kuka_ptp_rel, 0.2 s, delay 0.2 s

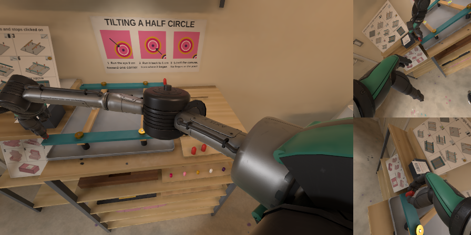R joints 82 -5 -78 52 48 -62 41, 622 139 103, 1 0 -100, 94 34 1, 11, tips 15 33 124, 24 59 124, 6 60 125, -11 43 56, -22 41 51. L joints 57 105 -44 130 98 -54 9, 398 323 218, 0 -1 -100, -93 37 0, 96, tips 15 12 123, 21 -106 124, 4 -106 125, -13 -107 122, -28 -104 102. Torso joints 281. Base. Head -33 38. Camera 110 -47 492, 61 -43 -67, -54 -84 5

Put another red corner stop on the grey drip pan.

R: PTP_REL {A1 -0.08, A2 -0.11, A3 0.00, A4 -0.34, A5 -0.01, A6 0.20, A7 -0.17}
R: GRIP(0.0)
